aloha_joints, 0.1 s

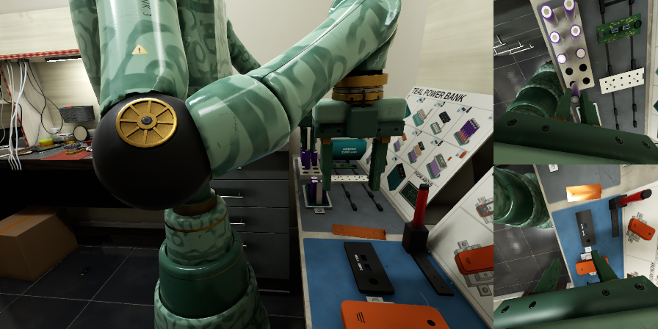R joints 10 43 -16 131 164 152 -106, 315 -288 176, 0 0 -100, 99 -13 0, 57. L joints 41 37 -67 113 86 -114 -22, 350 156 98, 1 0 -100, 81 -59 1, 17. Torso joints 430. Base. Camera 173 -648 338, -3 94 -33, 100 1 -6
[0.710, 0.654, -1.167, 1.981, 1.497, -1.996, -0.386, 0.15, 0.170, 0.748, -0.274, 2.280, 2.871, 2.659, -1.842, 0.52, 0.430, 0.000, 0.000, 0.000]

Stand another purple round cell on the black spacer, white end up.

[0.760, 0.513, -1.225, 1.913, 1.514, -2.048, -0.366, 0.06, 0.169, 0.748, -0.273, 2.281, 2.871, 2.659, -1.842, 0.52, 0.430, 0.000, 0.000, 0.000]
